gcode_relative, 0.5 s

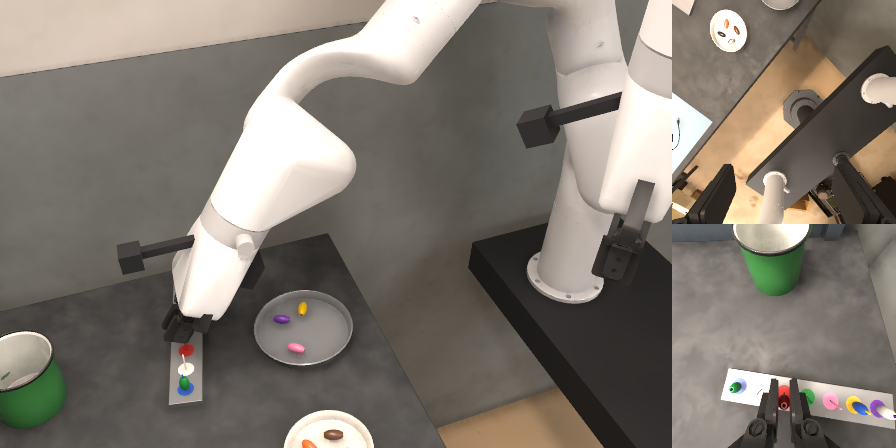R 695 -284 64, 50 -2 -86, -5 -100 0, 11. L 319 -28 300, 0 0 -100, -74 -67 0, 89. Camera 708 296 678, -27 -72 -64, -94 35 0

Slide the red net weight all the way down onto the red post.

T1 G91 G1 X0.1 Y0.0 Z-6.0 A0.0 B0.0 C0.0 S0.0
